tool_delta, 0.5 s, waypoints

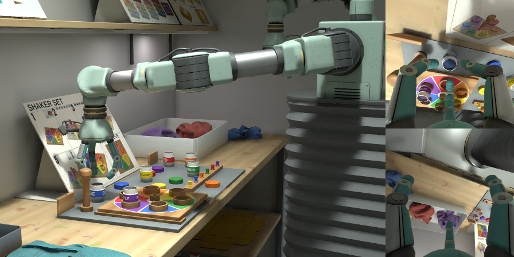R 302 141 2092, 0 100 0, -50 0 -87, 142, tips 0 -82 147, 71 41 147, -71 41 147. L -253 363 1458, 0 100 0, -39 0 92, 51, tips 0 34 147, 29 -17 147, -29 -17 147. Base. Camera 447, 0 16 99, 100 0 0

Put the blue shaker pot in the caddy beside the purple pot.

R500500500500500500500 L500500515500500500501t500499500i500500500m500500500 B500500500
